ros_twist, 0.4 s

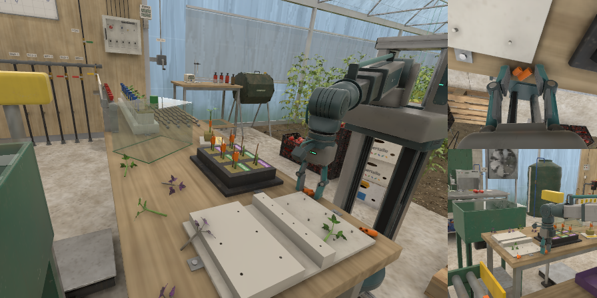R 627 188 876, 0 0 -100, 26 -97 0, 40. Camera 1099 543 1174, -46 -81 -35, -88 47 7

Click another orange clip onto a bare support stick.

twist: {linear: {x: 0.000, y: 0.000, z: 0.000}, angular: {x: 0.00, y: 0.00, z: 0.00}}
gripper: {position: 0.030}
